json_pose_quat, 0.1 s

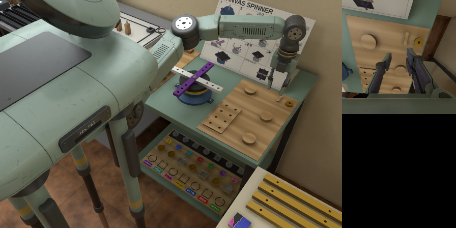R 734 -319 84, -1 0 -100, 14 -99 0, 37. Base. Camera -212 -548 836, 55 44 -71, 61 -79 -1
{"arm": {"position": [0.734, -0.319, 0.084], "rotation": [0.002, -0.998, -0.069, 0.005], "gripper": 0.037}, "base": [0.000, 0.000, 0.000]}

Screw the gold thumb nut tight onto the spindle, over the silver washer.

{"arm": {"position": [0.755, -0.361, 0.065], "rotation": [0.002, -0.997, -0.078, 0.001]}}
